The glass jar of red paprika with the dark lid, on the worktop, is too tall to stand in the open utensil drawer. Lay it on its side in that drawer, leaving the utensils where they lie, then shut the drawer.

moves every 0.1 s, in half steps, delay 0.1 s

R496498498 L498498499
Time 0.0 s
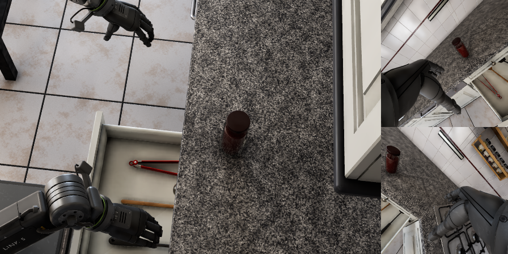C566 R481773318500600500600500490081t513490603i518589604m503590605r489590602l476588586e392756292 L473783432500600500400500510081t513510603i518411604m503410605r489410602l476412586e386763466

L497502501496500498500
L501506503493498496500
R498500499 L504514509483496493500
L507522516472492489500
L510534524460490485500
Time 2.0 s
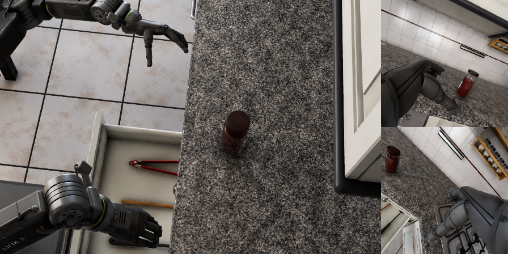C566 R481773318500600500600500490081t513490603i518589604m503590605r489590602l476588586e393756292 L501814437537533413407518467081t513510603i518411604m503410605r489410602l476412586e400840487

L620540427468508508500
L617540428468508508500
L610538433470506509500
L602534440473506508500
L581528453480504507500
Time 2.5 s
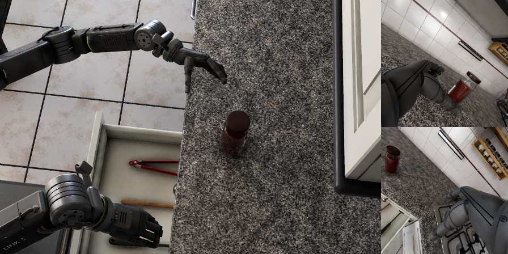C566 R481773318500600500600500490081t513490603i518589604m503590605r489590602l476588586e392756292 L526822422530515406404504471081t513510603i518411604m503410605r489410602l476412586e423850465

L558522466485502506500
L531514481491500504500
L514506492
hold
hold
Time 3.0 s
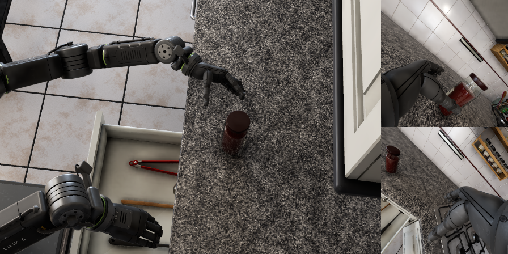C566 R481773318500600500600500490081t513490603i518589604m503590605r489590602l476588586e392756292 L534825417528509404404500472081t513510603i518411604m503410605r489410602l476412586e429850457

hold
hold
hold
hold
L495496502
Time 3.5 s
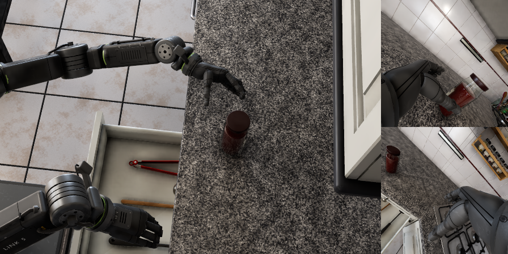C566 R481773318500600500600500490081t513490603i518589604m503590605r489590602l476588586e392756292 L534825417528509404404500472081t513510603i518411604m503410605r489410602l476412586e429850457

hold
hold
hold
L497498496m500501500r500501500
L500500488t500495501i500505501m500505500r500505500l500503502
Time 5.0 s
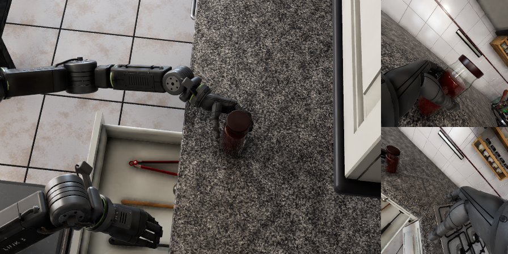C566 R481773318500600500600500490081t513490603i518589604m503590605r489590602l476588586e392756292 L540829395528509404404500472077t513505604i518416605m503416605r490416602l476416588e435850444

hold
hold
hold
Lt500494500i500505500m500505500r500505500l500504502
hold
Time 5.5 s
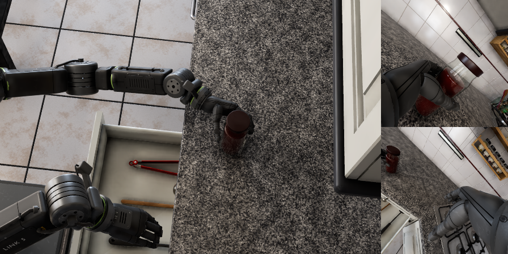C566 R481773318500600500600500490081t513490603i518589604m503590605r489590602l476588586e392756292 L540829394528509404404500472074t513504604i518417605m503417605r490417602l476416588e435850444

Lt500495500i500505500m500505500r500505500l500504502
Lt500495500i500505500m500505500r500505500l500504502
Lt500495500i500505500m500505500r500505500l500504502
Lt500494500i500505500m500505500r500505500l501504502
Lt500495500i500499500m500499500r500505500l501505501
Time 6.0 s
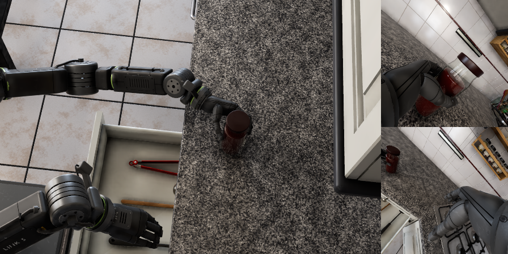C566 R481773318500600500600500490081t513490603i518589604m503590605r489590602l476588586e392756292 L540830394528509404404500472060t513496604i518424605m504424605r490424602l477424591e435850444

Lt500490500i500505500m500502500
Lt501472497i500514500m500507500l500502500
Lt503457489i499524498m500513499r500505500
L498494499t504454486i499525497m500513498r500507500e504492502
L497486501t504454485i499526496m500514498l500504501
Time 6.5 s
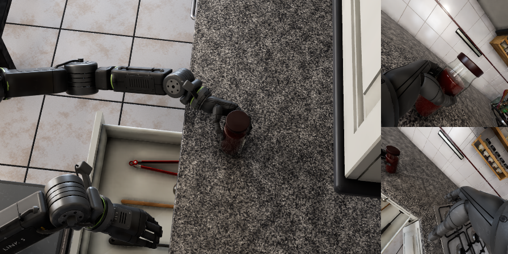C566 R481773318500600500600500490081t513490603i518589604m503590605r489590602l476588586e392756292 L540829394528509404404500472055t513493605i517425605m503425605r489425602l477427592e435850444

L494474503501500498500i500527496m500515498
L486460504505502496500
L472452505511508492500
L453450502520514488500
R494498499 L435460498532520483500
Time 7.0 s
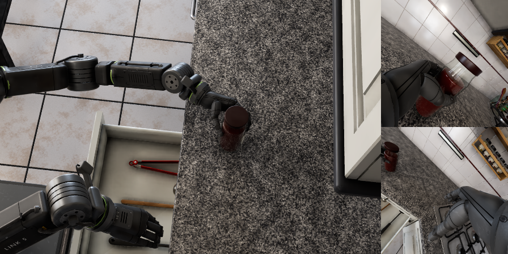C566 R481773318500600500600500490081t513490603i518589604m503590605r489590602l476588586e392756292 L537823395525513404403504475055t513493605i517425605m503425605r489425602l476428592e435847448

L420474497542524478500
L410486494547528473500
L404492493549530472500
L402494492552532472500
L400492491552532472500
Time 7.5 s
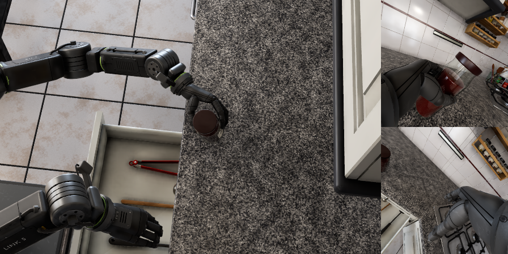C566 R481773318500600500600500490081t513490603i518589604m503590605r489590602l476588586e392756292 L518821394512541410404527499055t513493605i517426605m503425605r489426602l477428592e430847458

L400494491552532472500e476480544
L401494489552532472500e477476542
L401494489552532472500
L401492489551532473500
L401496489551532473500
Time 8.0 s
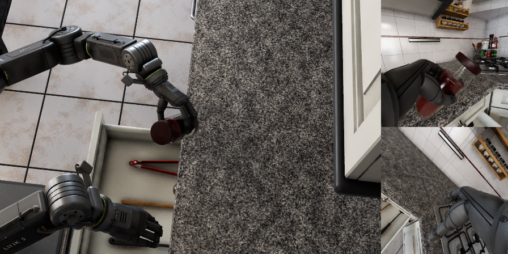C566 R481773318500600500600500490081t513490603i518589604m503590605r489590602l476588586e392756292 L498822393506570429415540533055t513493605i517426605m503425605r489426602l477428592e424842468

L401498489551532473500
L410512489548536474500t502454485r501507500l501501500
L424534488546538475500
L442566489541542479500
L461596488537546482500
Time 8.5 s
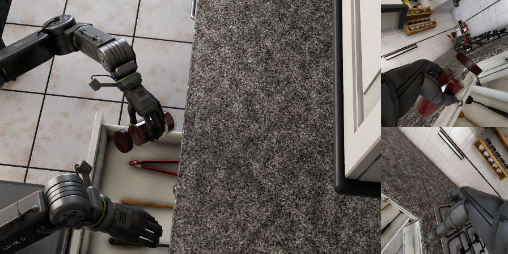C566 R481773318500600500600500490081t513490603i518589604m503590605r489590602l476588586e392756292 L480828392507589456435538566055t514493605i518426605m503425605r489426602l477428592e421840472

L475620488534550484500
L484634487530552487500
L486642488530552487500
L488644489530552487500t501454485m501514498l501502500
L486644488530552487500
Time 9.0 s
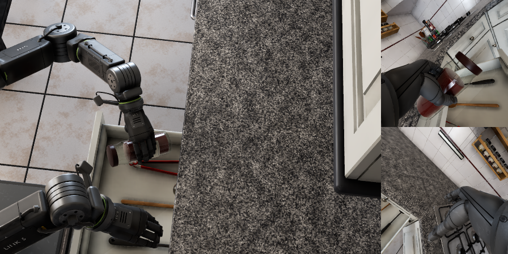C566 R481773318500600500600500490081t513490603i518589604m503590605r489590602l476588586e392756292 L477858390504597475469525592055t514493605i518426605m503425605r489426602l477428592e420849469

L487644486532550488500e509532471
L489644487529548489500e512518475
L490644490526542489500e511518476
L490640492518534492500e505528475
L493636496513522493500e498538474
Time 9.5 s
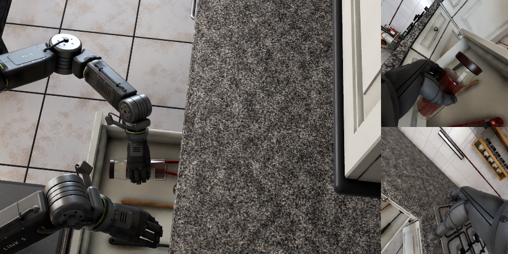C566 R481773318500600500600500490081t513490603i518589604m503590605r489590602l476588586e392756292 L475890388507600493503507600055t514493605i518426605m503425605r489426602l478428592e421855464

L495622497509514496500
L496604500t500454485i499527496r501506499l500503501
L496576500
L496548500
L496522498
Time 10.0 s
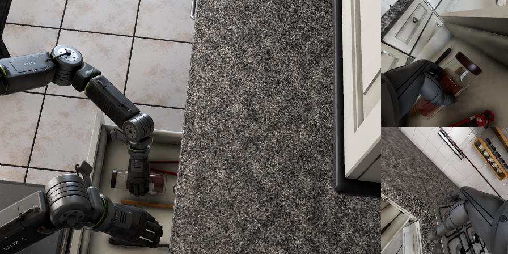C566 R481773318500600500600500490081t513490603i518589604m503590605r489590602l476588586e392756292 L474912388508600497510503599055t513493605i517426605m503425605r490426602l477428592e419862460

Lr501507500l500502500
L498498499
hold
hold
hold
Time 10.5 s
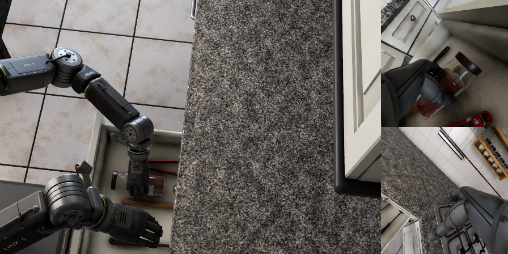C566 R481773318500600500600500490081t513490603i518589604m503590605r489590602l476588586e392756292 L474914388508600497510503600055t513493605i517426605m503425605r490426602l477428592e419863459

hold
hold
hold
L500494500
hold
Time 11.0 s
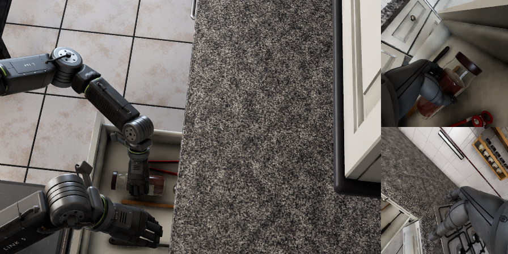C566 R481773318500600500600500490081t513490603i518589604m503590605r489590602l476588586e392756292 L474914388508600497510502600055t513493605i517426605m503425605r490426602l477428592e419863459

hold
L498494499
hold
hold
L498496499l501503501
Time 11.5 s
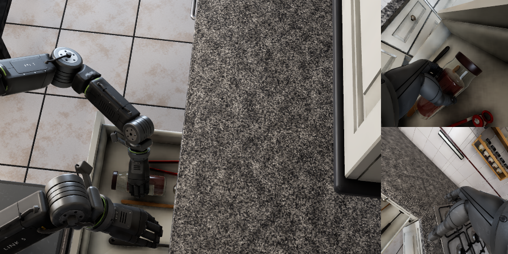C566 R481773318500600500600500490081t513490603i518589604m503590605r489590602l476588586e392756292 L474914388508600497510502600055t513493605i517426605m503425605r490426602l477428592e419863459

L498502499
L498506499
L498508499
L496508498l500502500
L496508498
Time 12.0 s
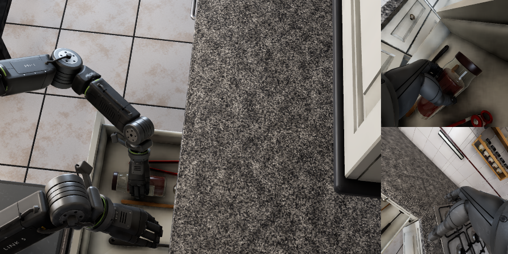C566 R481773318500600500600500490081t513490603i518589604m503590605r489590602l476588586e392756292 L475916388508600497510502600055t513493605i517426605m503425605r490426602l477428592e419864459

L496510500
L497510501
L498510499
L498510499
L498494499l500504501
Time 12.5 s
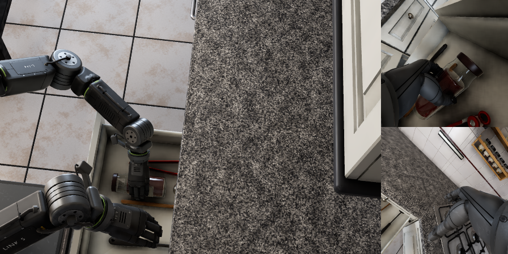C566 R481772318500600500600500490081t513490603i518589604m503590605r489590602l476588586e392756292 L474918388509600496510503600055t512493605i517426605m503425605r490426602l478427592e419865458

hold
hold
hold
hold
hold
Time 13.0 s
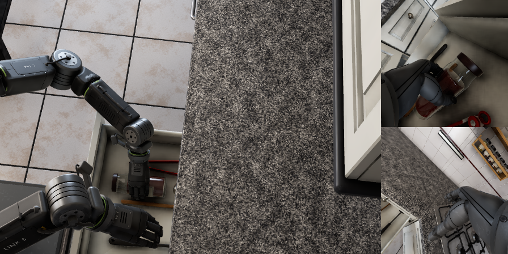C566 R481773318500600500600500490081t513490603i518589604m503590605r489590602l476588586e392756292 L474918388508600497510502600055t512493605i517425605m503425605r490426602l478428592e419865458

L498500499t500468494i500518499m501510499r500504500l500502500
Lt500492500i500504500m500502500r500501500l500501500
L498502499t500501500i500499500m500499500r500499500l500499500
Lt500501500i500498500m500498500r500498500l500500501
Lt500501500i500498500m500498500r500498500l500497500
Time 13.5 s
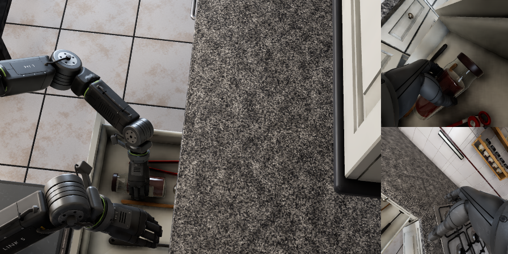C566 R481773318500600500600500490081t513490603i518589604m503590605r489590602l476588586e392756292 L474918388508600497510503600060t513497604i517424605m503424606r490424602l478427592e419865458

L498498499t500501500i500497500m500497500r500497500
L498488499t500506499i500494500m500494500r500493500l500494498
L497474501t500510499i500493500m500492500r500491500l499493497
L496454503m500495500r500495500
L495434504t500503500i500499500m500499500r500499500
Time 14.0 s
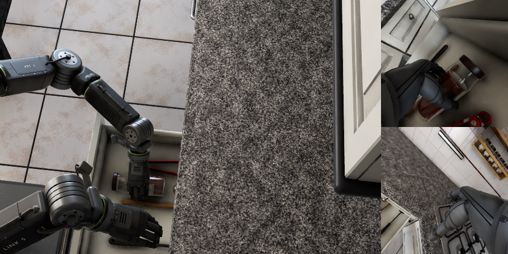C566 R481773318500600500600500490081t513490603i518589604m503590605r489590602l476588586e392756292 L474914388508600497510503600078t513506604i517416605m503416606r490416602l477421590e419864459

L487414511t500498501i500502500m500503500r500503500
L474398522t500496501i500503500
L453394536499502497500
L433400547
L412422561501502498500t500499500
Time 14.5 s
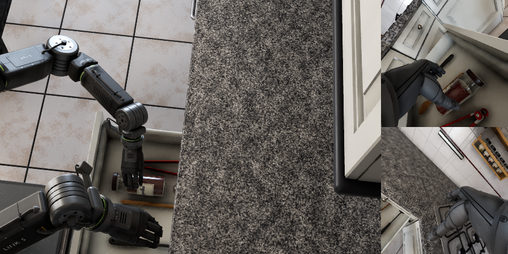C566 R481773318500600500600500490081t513490603i518589604m503590605r489590602l476588586e392756292 L468894393510599496510503599072t513503605i517419605m503418606r490418602l477421590e416856469

L396448568501502498500
L380474573501502498500
L369492576501502498500
L364502578501502498500
L365508579503502499500
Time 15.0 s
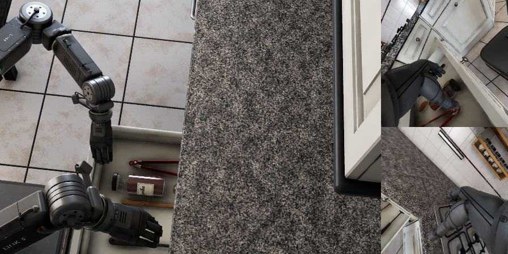C566 R481773318500600500600500490081t513490603i518589604m503590605r489590602l476588586e393756292 L444888410513599497511502599071t513503605i517419605m503419606r490418602l477420590e394840489

L378518572503502499500
L397532567503502499500
L428552556
L458570548
L483582534501500498500
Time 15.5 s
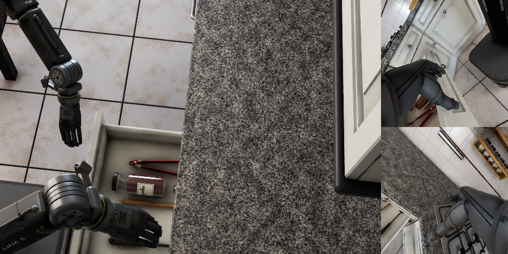C566 R481773318500600500600500490081t513490603i518589604m503590605r489590602l476588586e393756293 L424896423514599498512500599071t513503605i517419605m503419606r490418602l477420590e379818495

L497580526
L505564516
L503544511
L502524505
hold
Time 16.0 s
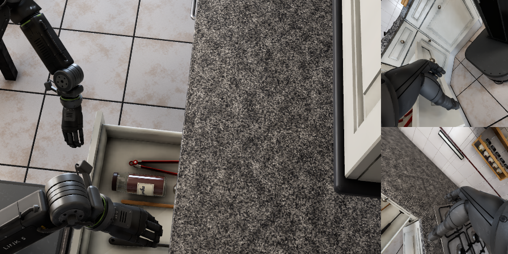C566 R481773318500600500600500490081t513490603i518589604m503590605r489590602l476588586e393756293 L425909427515599498512500599071t513503605i517419605m503419606r490418602l477420590e381824495

hold
hold
hold
L505498498t500506500i500494500m500494500r500494500l499494497
L515498497t500508499i500493499m500492500r500492500l499492496
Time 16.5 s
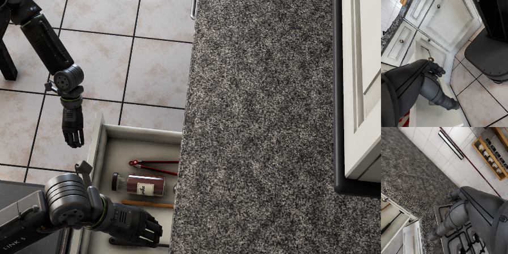C566 R481773318500600500600500490081t513490603i518589604m503590605r489590602l476588586e393756293 L425910428515599498512500599074t513504605i517417605m503417606r490417602l477420590e381824495

L532498495i500494499l499492496
L550498496i500497499
L572498494500500496500r500499500
L589500492499500493500
L606500490499500490500e547566478
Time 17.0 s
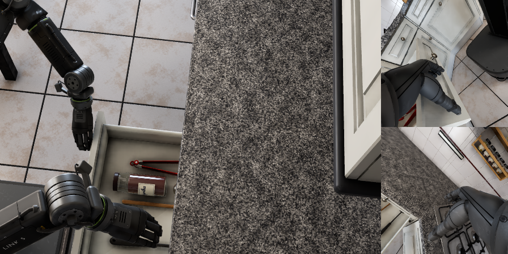C566 R480772318500600500600500490081t513490603i518589604m503590605r489590602l476588586e393756293 L436910427516599498513500599081t513511603i518411604m503411606r490410602l479412585e385833493

L616502489500498488500l496500500
L620502489500498488500
L620502489501498487500l495500500
L620502489501498487500l494499500
L619502490501498487500
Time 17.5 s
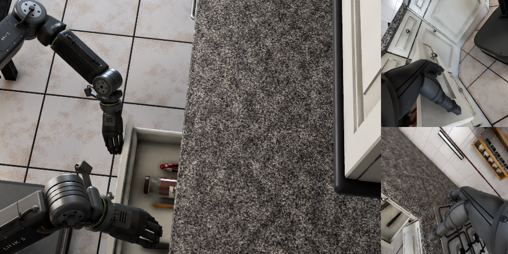C566 R481773318500600500600500490081t513490603i518589604m503590605r489590602l476588586e393756293 L461910424524597497513500599081t513511603i518411604m503411606r490410602l479413586e397847486

L619502490499498486500l494499500
L620500489499498486500l494499500
L619500488501498487500
L616500489501498487500l494500500
L609500489501498487500l494500500e571514434
